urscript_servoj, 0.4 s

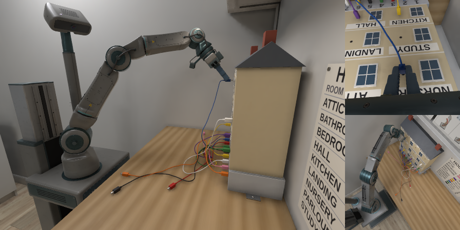R joints -38 27 -8 55 -18 64 35, 655 310 1221, 64 1 -77, -1 100 0, 11. Torso joints 435. Base. Camera 680 -521 1268, -31 91 -26, 95 32 -2
servoj([-0.6714, 0.4710, -0.1317, 0.9630, -0.3174, 1.1228, 0.6142])
rq_move(230)
set_torso([0.435])
set_base([0.000, 0.000, 0.0000])

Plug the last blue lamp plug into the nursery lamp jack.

servoj([-0.6410, 0.5313, -0.1253, 0.8687, -0.2967, 1.1477, 0.5828])
rq_move(255)
set_base([0.000, 0.000, 0.0003])
